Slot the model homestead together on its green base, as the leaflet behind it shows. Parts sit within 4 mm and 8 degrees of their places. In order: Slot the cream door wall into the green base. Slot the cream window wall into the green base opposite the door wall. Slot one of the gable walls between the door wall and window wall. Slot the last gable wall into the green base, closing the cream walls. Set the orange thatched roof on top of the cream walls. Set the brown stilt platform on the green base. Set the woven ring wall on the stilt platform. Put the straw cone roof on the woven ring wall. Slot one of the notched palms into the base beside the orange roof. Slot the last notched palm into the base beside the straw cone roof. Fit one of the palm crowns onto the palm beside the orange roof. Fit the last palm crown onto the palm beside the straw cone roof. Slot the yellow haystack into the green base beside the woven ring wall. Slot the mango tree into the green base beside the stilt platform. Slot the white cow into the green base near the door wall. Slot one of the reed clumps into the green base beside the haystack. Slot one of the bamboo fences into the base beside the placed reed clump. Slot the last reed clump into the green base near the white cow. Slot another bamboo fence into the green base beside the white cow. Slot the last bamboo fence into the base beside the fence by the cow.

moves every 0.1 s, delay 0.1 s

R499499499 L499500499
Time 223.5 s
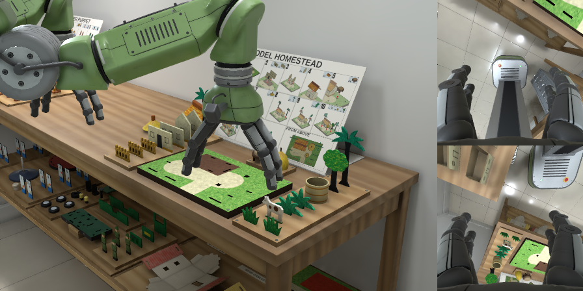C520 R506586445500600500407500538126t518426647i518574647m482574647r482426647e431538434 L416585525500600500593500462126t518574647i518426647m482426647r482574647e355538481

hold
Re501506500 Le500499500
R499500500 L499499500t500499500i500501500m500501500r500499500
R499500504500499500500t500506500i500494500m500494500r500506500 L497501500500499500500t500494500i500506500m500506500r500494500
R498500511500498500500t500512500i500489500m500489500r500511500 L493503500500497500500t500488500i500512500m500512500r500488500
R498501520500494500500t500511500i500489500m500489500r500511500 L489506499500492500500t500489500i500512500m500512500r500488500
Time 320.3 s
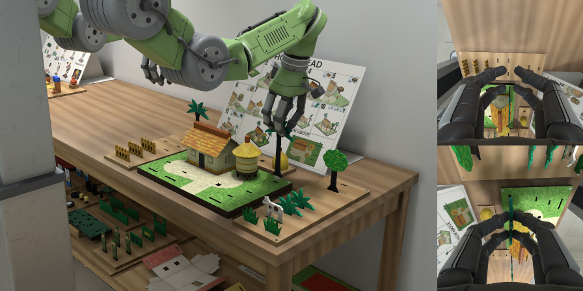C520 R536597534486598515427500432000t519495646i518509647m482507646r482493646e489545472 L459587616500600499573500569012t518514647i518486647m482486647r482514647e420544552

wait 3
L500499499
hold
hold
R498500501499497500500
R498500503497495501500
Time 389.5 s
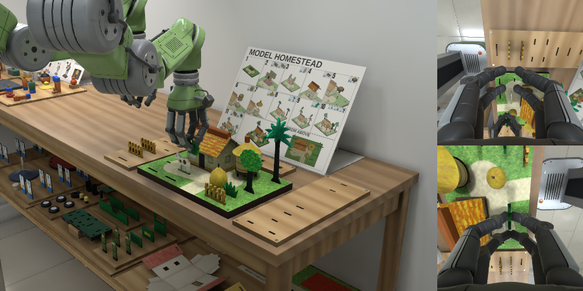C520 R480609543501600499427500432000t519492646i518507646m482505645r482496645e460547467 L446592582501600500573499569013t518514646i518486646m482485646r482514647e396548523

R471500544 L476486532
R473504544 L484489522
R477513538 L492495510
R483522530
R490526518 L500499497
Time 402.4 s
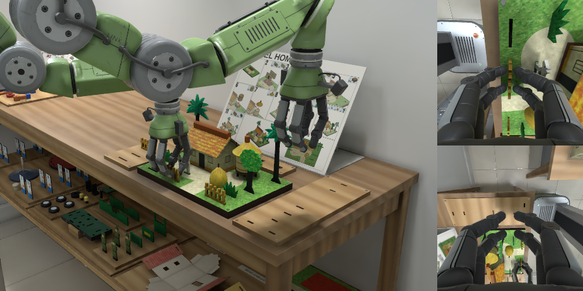C520 R540587485500600500427500431013t519486647i518514646m482514646r482486647e475543450 L471626541502600501573498568010t518513646i518487646m482487646r482513646e398557514

L495479508
L491479518
L485483532
L481488544499500501500
L479494551
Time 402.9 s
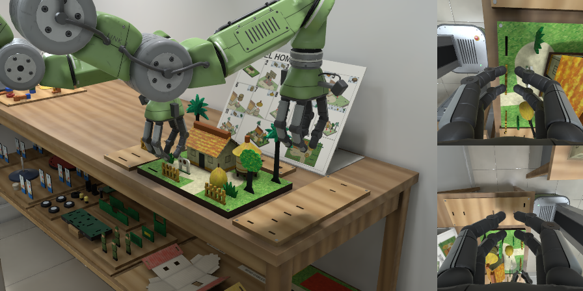C520 R540587485500600500427500431013t519486647i518514646m482514646r482486647e475543450 L468616548502600501573498568012t518514646i518486646m482486646r482514646e396555515

L481499553
L483504553
L483509552500500501500
L481513549
L480515544
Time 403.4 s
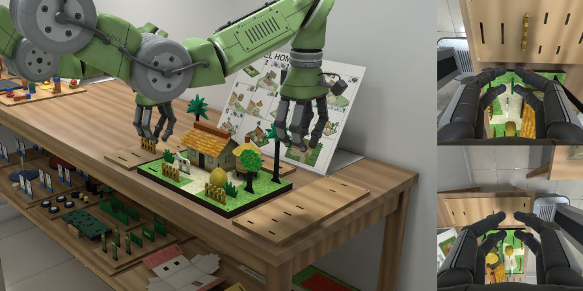C520 R540587486500600500427500431013t519486647i518514646m482514646r482486647e475543450 L458617576501600499573500568012t518514646i518486646m482486646r482514646e401553525

L483515531
L488514518
L494514508
L498513501
L500508499
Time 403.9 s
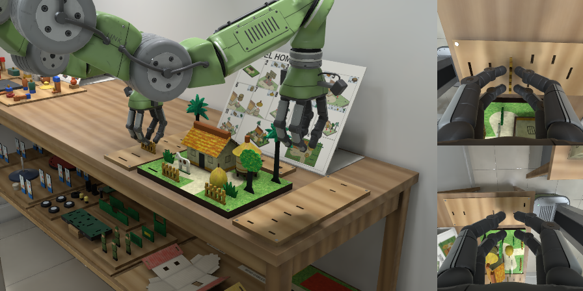C520 R540587486500600500427500431013t519486647i518514646m482514646r482486647e474543450 L451625591500600499573501568012t518514646i518486646m482486646r482514646e402553532

hold
hold
hold
Lt500499500i500502500m500502500r500498500
L499500499501500500500t500497500i500505500m500504500r500495500
Lt500497501
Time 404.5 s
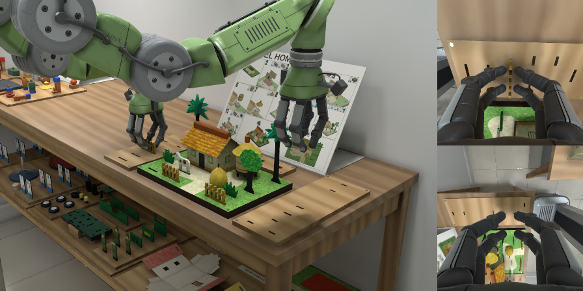C520 R540587486500600500427500431013t519486647i518514646m482514646r482486647e474543450 L451627591500600499573500568012t518514646i518486646m482486646r482514646e402553532

Lt500497501i500505500m500504500r500495500
Lt500496500i500505500m500504500r500495500
L500498500t500495500i500505500m500504500r500498500
L499493500t500499500i500501500m500501500
L499488498t500490495i500515492m500514493r500485492
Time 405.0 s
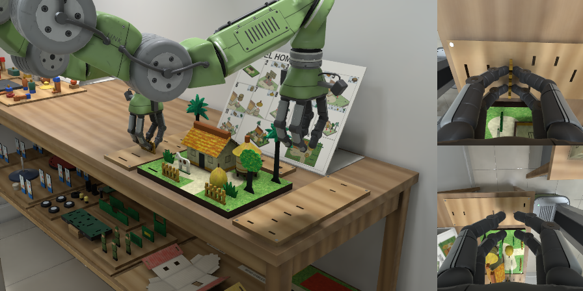C520 R540587486500600500427500431013t519486647i518514646m482514646r482486647e474543450 L451627591500600500573500568002t518510647i518491647m482491647r482509647e402553532

L501488491t500481489i500529482m500527484r500471483
R499499499 L503491481t500474484i500536474m500535476r500463475
L506491469t500476485i500535475r500465476
L507490460r500466477
L508492455i500535476
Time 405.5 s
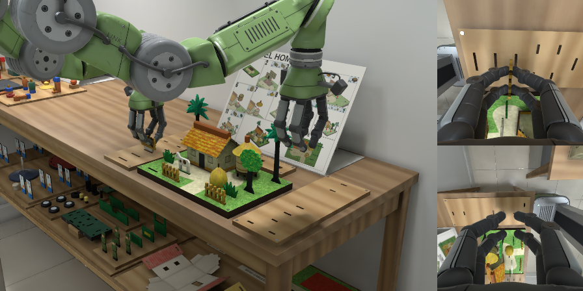C520 R540587486500600500427500431013t519486647i518514646m482514646r482486647e474543450 L452622584500600501573499568000t518508646i518493646m482492645r482507646e400554526

L508496453
L508499454
L508500457
L506501467
L504502479
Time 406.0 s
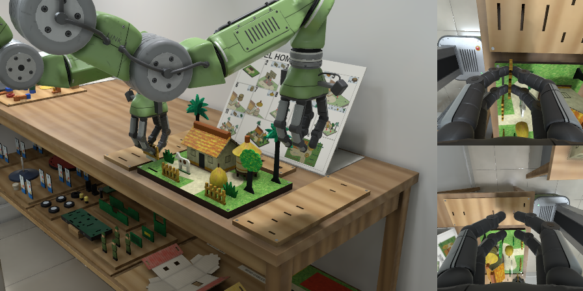C520 R540587485500600500427500431013t519486647i518514646m482514646r482486647e475543450 L457620560500600501573499568000t518507646i518493646m482492645r482507646e393556515

L502503489
L500503496
L499502500
L499501500
hold
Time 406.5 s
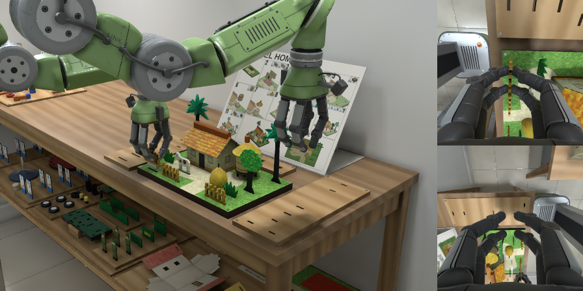C520 R540587485500600500427500431013t519486647i518514646m482514646r482486647e475543450 L458621554500600500573500568000t518507646i518493646m482492645r482507646e392556514

hold
L499502500499499501500
L500504500499498501500
L500505500
L499504500
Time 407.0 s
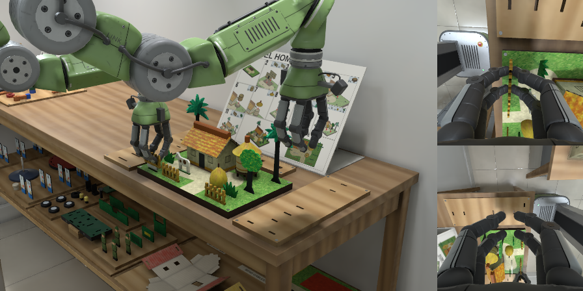C520 R540587485500600500427500431013t519486647i518514646m482514646r482486647e475543450 L459623554499600499572501570000t518507646i518493646m482492645r482507646e393556514

L499502500
L499502500
L499504499
L499504499
L499504500
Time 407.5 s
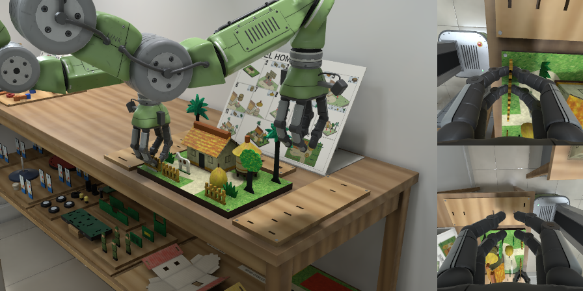C520 R540587485500600500427500431013t519486647i518514646m482514646r482486647e475543450 L459625554499600499572501570000t518507646i518493646m482492645r482507646e393557514

L499505500
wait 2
L499501499t500482490i500528483m500527484r500473484
Lt500494497i500510496m500510496r500490496
Lt500501500i500499500m500499500r500501500
Lt500501500i500499500m500499500
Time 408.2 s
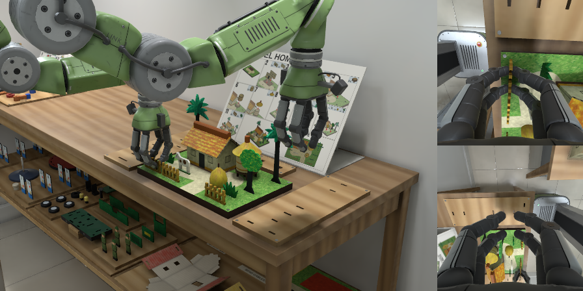C520 R540587485500600500427500431013t519486647i518514646m482514646r482486647e475543450 L459626554499600500572501570000t518508646i518492646m482492646r482508646e393557515

Lt500501500i500499500m500499500r500501500
Lt500502500i500499500m500498500r500502500
Lt500503500i500497500m500497500r500503500
Li500497499
Li500497500r500503500
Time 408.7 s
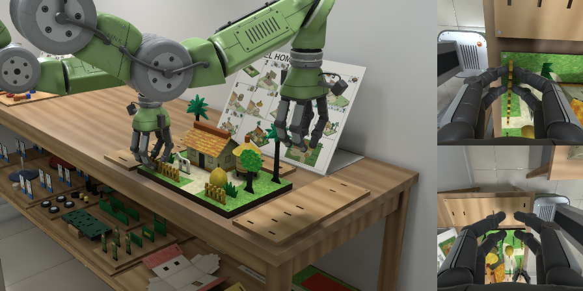C520 R540587485500600500427500431013t519486647i518514646m482514646r482486647e475543450 L459626554499600499572501570007t518512646i518489646m482488646r482511646e393557515

Lt500501500i500497500m500499500
L499498500m500499500r500502500
L499491500t500501500
L499484501
L495481507m500499500
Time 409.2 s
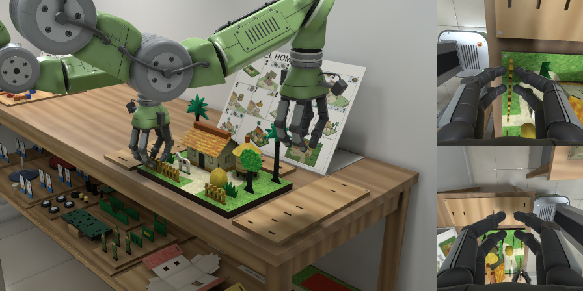C520 R540587485500600500427500431013t519486647i518514646m482514646r482486647e475543450 L459624554499600499572501570011t518513646i518486646m482487646r482514646e393557514

L491479515
L485475525r500501500
L480470534
L478467539
L479467539501501500500
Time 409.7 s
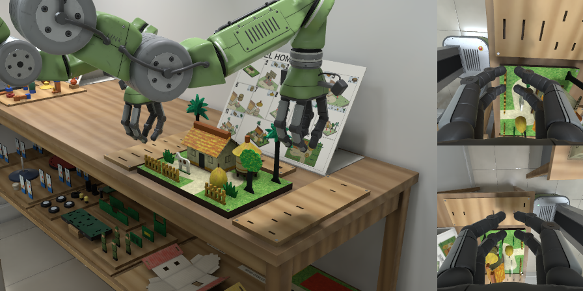C520 R540587485500600500427500431013t519486647i518514646m482514646r482486647e475543450 L452610566500600499572501570012t518514646i518486646m482486646r482514646e393554516

L480467540
L480468540500501501500
L480468539500501501500
L481469537
L485475529
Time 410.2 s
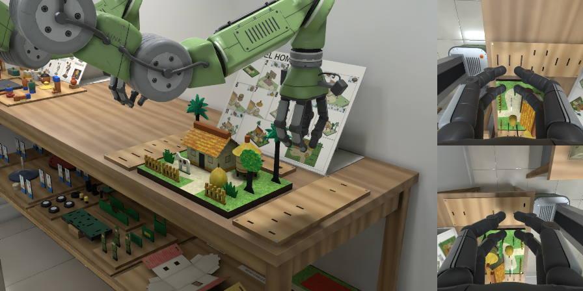C520 R540587486500600500427500431013t519486647i518514646m482514646r482486647e475543450 L441593588500600500573500568012t518514646i518486646m482486646r482515646e396547525

L489482520
L494491509
hold
hold
hold
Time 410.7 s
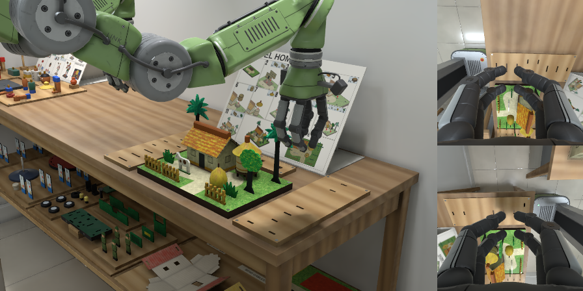C520 R540587486500600500427500431013t519486647i518514646m482514646r482486647e475543450 L437587595500600500573500568012t518514646i518486646m482486646r482515646e398542532

hold
hold
hold
hold
hold
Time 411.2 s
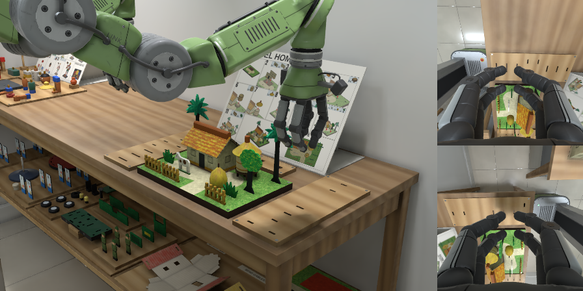C520 R540587486500600500427500431013t519486647i518514646m482514646r482486647e475543450 L437587595500600500573500568012t518514646i518486646m482486646r482515646e398543531

hold
hold
hold
hold
hold
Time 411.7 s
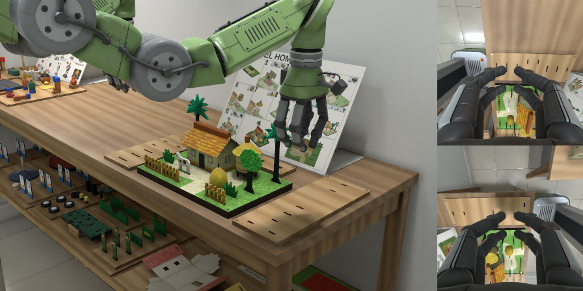C520 R540587486500600500427500431013t519486647i518514646m482514646r482486647e475543450 L437587595500600500573500568012t518514646i518486646m482486646r482515646e398543531

done
